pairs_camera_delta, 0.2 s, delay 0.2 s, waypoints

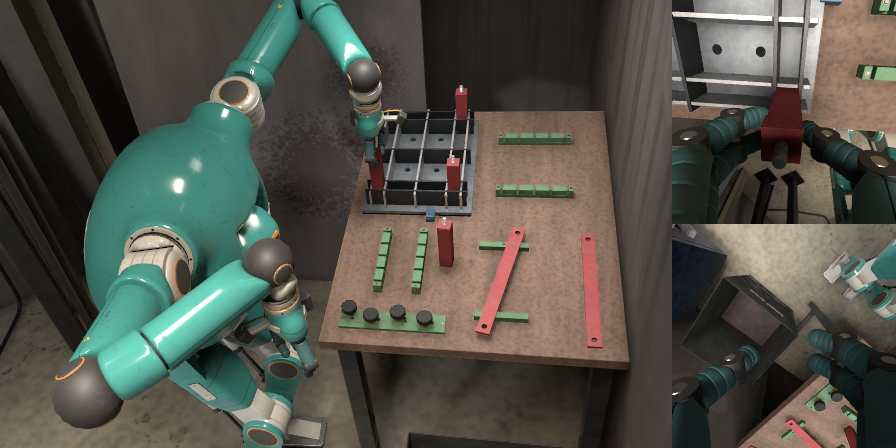R -62 222 1241, 14 71 69, -53 -54 66, 39, tips 0 -29 146, 12 27 147, -12 27 147. L 91 -157 1751, 14 66 74, -18 75 -64, 22, tips 0 19 144, 12 -20 146, -12 -20 147. Base. Camera 1267, -14 -71 -69

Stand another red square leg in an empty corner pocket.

R: position x=+0 y=+0 z=+0 grip=+1 thumb thumb_x=+0 thumb_y=+0 thumb_z=+0 index index_x=+0 index_y=+0 index_z=+0 middle middle_x=+0 middle_y=+0 middle_z=+0 | L: position x=+1 y=+7 z=+7 rotation rx=-0.3 ry=-0.3 rz=-0.2 grip=-15 thumb thumb_x=+0 thumb_y=-31 thumb_z=-16 index index_x=+0 index_y=+26 index_z=-12 middle middle_x=+0 middle_y=+28 middle_z=-13 | base forward=+0 left=+0 turn_left=+0.0
